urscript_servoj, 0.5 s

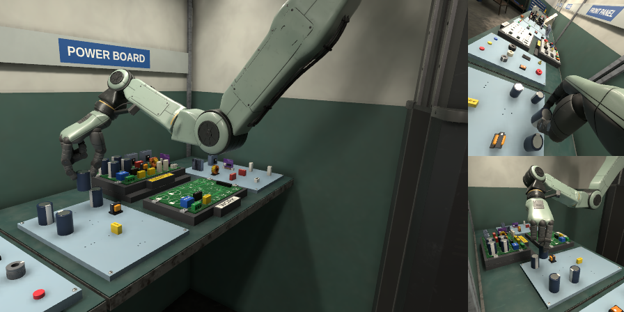R joints 15 32 79 35 -96 -62, 696 -41 113, 0 0 -100, 57 82 1, 13, tips 19 35 147, 20 81 150, 9 54 76, -13 52 67. Torso joints 653. Camera 93 596 370, 27 -93 -24, -96 -29 4
servoj([0.2688, 0.5631, 1.3809, 0.6119, -1.6700, -1.0799])
rq_move(226)
set_thumb([0.019, 0.035, 0.147])
set_index([0.020, 0.081, 0.150])
set_middle([0.009, 0.054, 0.076])
set_ring([-0.013, 0.052, 0.067])
set_torso([0.653])

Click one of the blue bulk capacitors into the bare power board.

servoj([0.2997, 0.4279, 1.6393, 0.4848, -1.6183, -0.7510])
rq_move(255)
set_thumb([0.026, 0.083, 0.124])
set_index([0.032, 0.028, 0.121])
set_middle([0.008, 0.054, 0.076])
set_ring([-0.013, 0.052, 0.068])
